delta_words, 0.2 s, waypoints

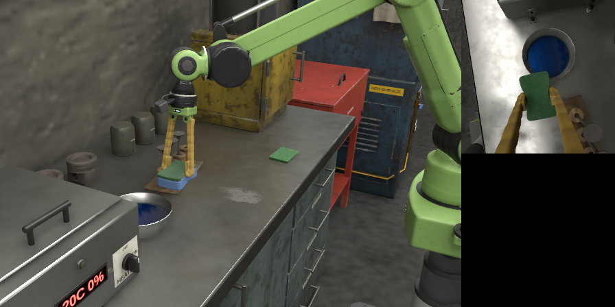R -113 527 1105, -6 99 -16, -92 1 40, 48. Camera 641, 1 40 92, 100 -3 0

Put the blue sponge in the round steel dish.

R up 1 tipaway 0 close 1
